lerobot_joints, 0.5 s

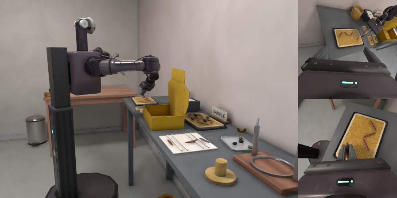R joints 95 48 -98 102 -51 28 -121, 493 -52 90, -5 66 -75, 100 7 -1, 10. L joints 29 89 -8 123 -56 27 -76, 471 226 233, 42 -66 -62, -65 -70 31, 110. Torso joints 675. Base. Camera -441 -1415 394, 58 79 -21, 81 -59 1
{"right_j1.pos": 95.4, "right_j2.pos": 48.4, "right_j3.pos": -98.3, "right_j4.pos": 101.6, "right_j5.pos": -50.6, "right_j6.pos": 27.9, "right_j7.pos": -121.2, "right_grip.pos": 9, "left_j1.pos": 28.7, "left_j2.pos": 88.6, "left_j3.pos": -7.6, "left_j4.pos": 122.7, "left_j5.pos": -56.5, "left_j6.pos": 26.7, "left_j7.pos": -75.7, "left_grip.pos": 100, "t1.pos": 675.3, "forward.pos": 0.0, "left.pos": 0.0, "turn_left.pos": 0.0}

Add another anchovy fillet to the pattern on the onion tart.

{"right_j1.pos": 95.6, "right_j2.pos": 21.0, "right_j3.pos": -105.1, "right_j4.pos": 73.7, "right_j5.pos": -50.0, "right_j6.pos": 41.2, "right_j7.pos": -134.3, "right_grip.pos": 8, "left_j1.pos": 28.5, "left_j2.pos": 88.7, "left_j3.pos": -7.5, "left_j4.pos": 122.8, "left_j5.pos": -56.3, "left_j6.pos": 26.7, "left_j7.pos": -75.5, "left_grip.pos": 100, "t1.pos": 675.7, "forward.pos": -0.1, "left.pos": 0.0, "turn_left.pos": 0.0}
